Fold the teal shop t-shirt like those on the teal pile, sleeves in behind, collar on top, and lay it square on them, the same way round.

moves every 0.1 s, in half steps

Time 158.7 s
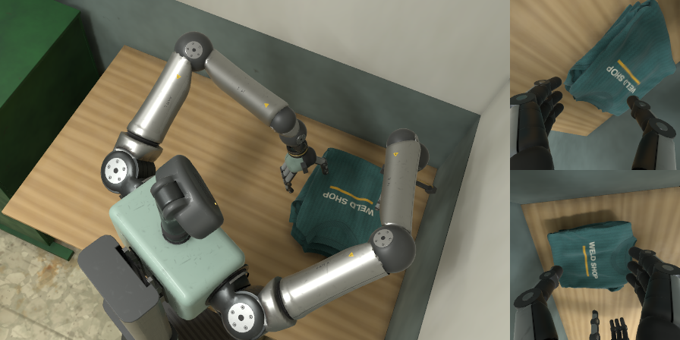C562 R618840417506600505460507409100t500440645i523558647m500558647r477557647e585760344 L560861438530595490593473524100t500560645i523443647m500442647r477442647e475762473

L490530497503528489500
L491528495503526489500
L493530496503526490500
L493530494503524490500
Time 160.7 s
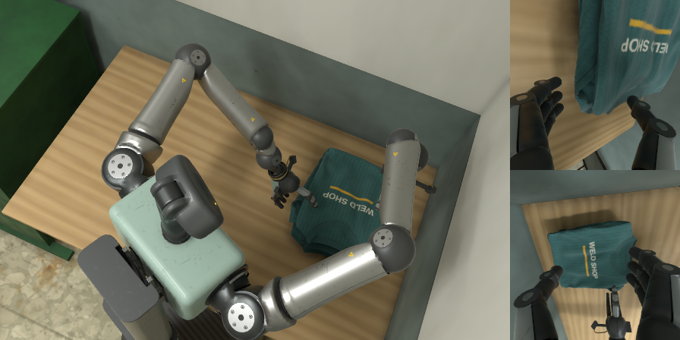C562 R618840417506600505460507409100t500440645i523558647m500558647r477557647e585760344 L558889430548585478578447465100t500560645i523443647m500442647r477442647e473786484

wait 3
L500498500
hold
L501498498
hold
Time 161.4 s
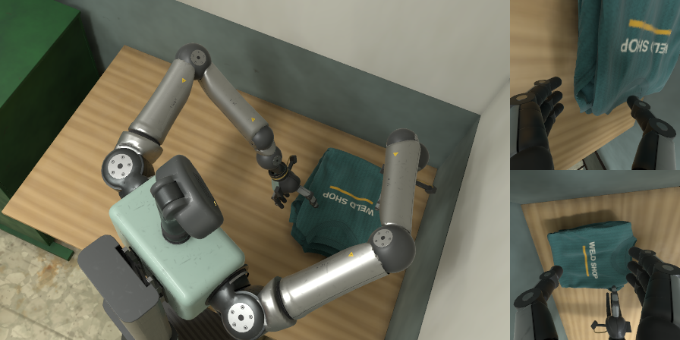C562 R618840417506600505460507409100t500440645i523558647m500558647r477557647e585760344 L558889430548585478578447465100t500560645i523443647m500442647r477442647e473786484

hold
L501498496
L506498495
L508500494
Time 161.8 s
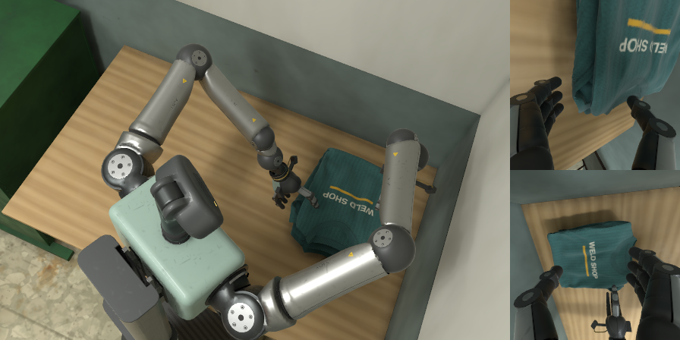C562 R618840417506600505460507409100t500440645i523558647m500558647r477557647e585760344 L559889430548585478578447465100t500560645i523443647m500442647r477442647e474786483

L509500492
L511498493
L513498491
L515498492
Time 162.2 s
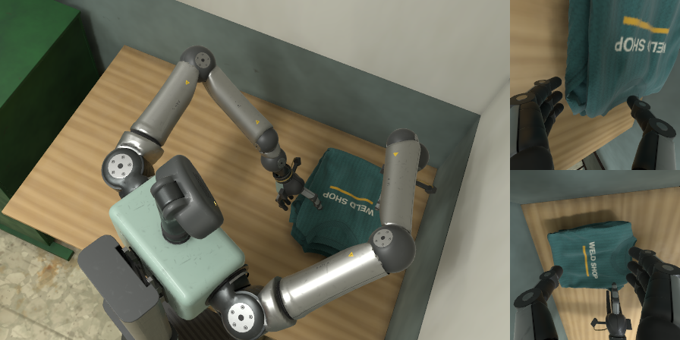C562 R618840417506600505460507409100t500440645i523558647m500558647r477557647e585760344 L562889428548585478578447465100t500560645i523443647m500442647r477442647e477786482

L515498492
L515498492
L516498490
L514498489
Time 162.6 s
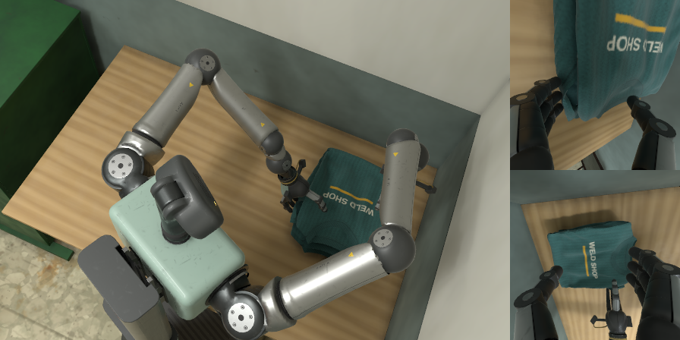C562 R618840417506600505460507409100t500440645i523558647m500558647r477557647e585760344 L565889427548585478578448465100t500560645i523443647m500442647r477442647e480787480

L514500489
L513500491
L513498491
L512498493
